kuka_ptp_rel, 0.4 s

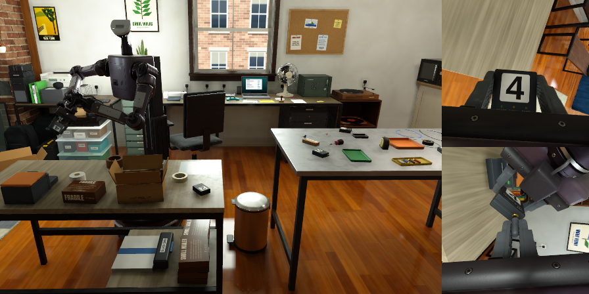R joints 58 74 -94 126 8 -9 -27, 493 -100 237, 66 67 -32, 21 25 95, 9. L joints 28 14 -55 107 15 -82 -69, 543 -23 201, 68 -9 -73, 67 -34 66, 54. Torso joints 747. Base. Camera 1158 1778 710, -70 -63 -34, -67 74 1

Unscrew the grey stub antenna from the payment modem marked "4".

R: PTP_REL {A1 5.03, A2 -0.18, A3 -5.73, A4 -0.07, A5 1.43, A6 -0.06, A7 -50.84}
R: GRIP(0.4)
L: GRIP(44.5)
